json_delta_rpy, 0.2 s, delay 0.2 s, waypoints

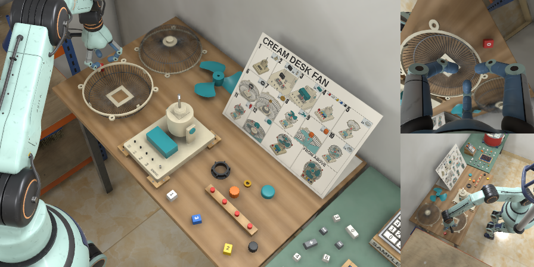R 458 417 97, 0 -2 -100, 95 31 0, 34, tips 0 -26 133, 21 12 132, -21 12 132. Base. Camera -18 -579 1168, 39 43 -81, 74 -67 0

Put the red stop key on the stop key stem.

{"arm": {"position": {"x": 10.4, "y": 60.8, "z": -44.1}, "rotation": {"roll": 1.0, "pitch": 0.1, "yaw": 4.1}, "grip": 0.23, "thumb": {"thumb_x": 0.0, "thumb_y": 1.8, "thumb_z": -0.7}, "index": {"index_x": 0.4, "index_y": -0.3, "index_z": -0.3}, "middle": {"middle_x": 0.6, "middle_y": -0.3, "middle_z": 0.7}}, "base": {"forward": 0.3, "left": -0.4, "turn_left": 0.0}}
